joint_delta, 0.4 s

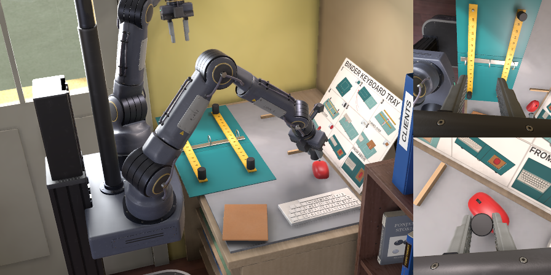R joints -31 50 -34 86 41 29 120, 624 -71 93, 42 30 -86, 58 -81 0, 27. L joints -62 25 -122 81 19 106 36, 301 396 371, 0 -24 -97, 100 1 -1, 39. Torso joints 479. Base. Camera -74 -1531 1111, 19 84 -51, 96 -26 -6

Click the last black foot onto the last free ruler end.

R442479564568485486434473 B500500500
